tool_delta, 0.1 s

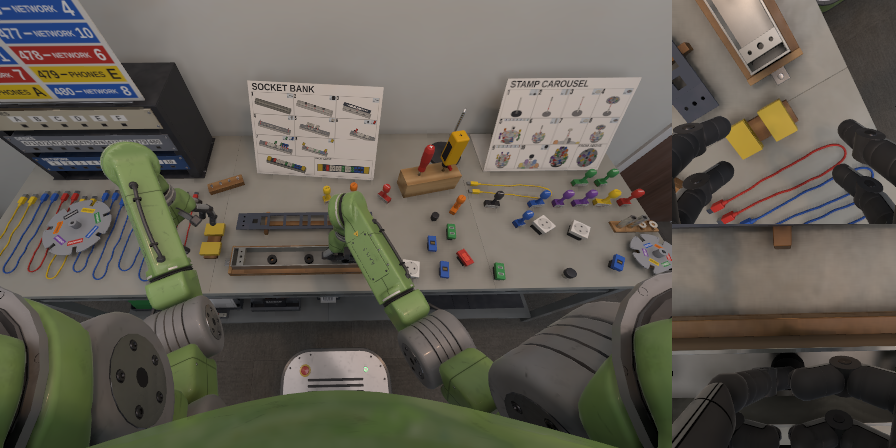R 27 770 328, 0 100 1, 100 0 2, 0, tips 0 3 145, 18 11 108, -18 11 108, -18 -11 108. L -360 631 334, 0 100 0, -52 0 -86, 75, tips 18 46 147, 18 -46 147, -18 -46 146, -18 46 147. Base. Camera 801, 0 87 49, 100 0 0

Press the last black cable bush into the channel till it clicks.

R501503477500499500501t501491505i500500500m500500500r500500500 L499497501500500500501t500500500i500500500m500500500r500501500 B500500500
